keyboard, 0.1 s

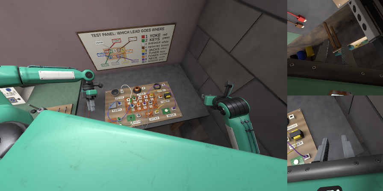R 386 498 306, 14 71 69, 99 -10 -10, 30. L -333 563 254, 7 64 -76, 79 -50 -35, 30. Base. Camera 737, 0 85 53, 100 0 0

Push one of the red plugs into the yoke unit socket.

L> a14 f13 s3 k1 q4 j4
